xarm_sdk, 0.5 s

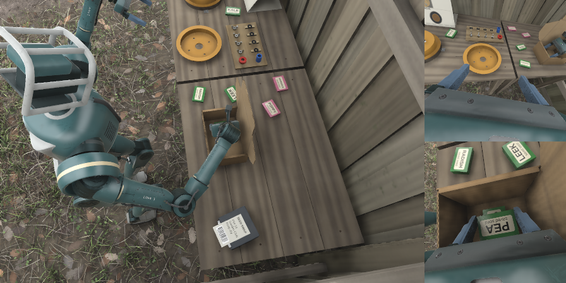R 545 -54 35, 8 59 -81, 99 -14 0, 79. L 375 452 247, 74 -35 -57, -43 -90 1, 109. Base. Camera 319 -582 1171, 13 38 -92, 95 -32 0
right.set_servo_cartesian([545.3, -54.4, 34.9, -179.9, -36.3, 82.1])
right.set_gripper_position(609)
left.set_servo_cartesian([375.4, 451.9, 246.7, 179.1, -55.0, -24.5])
left.set_gripper_position(839)
base.move(0.0, 0.0, 0.0)

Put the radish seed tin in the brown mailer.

right.set_servo_cartesian([535.9, -75.2, 99.8, -178.6, -37.5, 80.6])
right.set_gripper_position(733)
left.set_servo_cartesian([411.0, 355.4, 192.3, 179.3, -51.4, -24.8])
left.set_gripper_position(780)
base.move(-0.1, 0.0, 0.0)
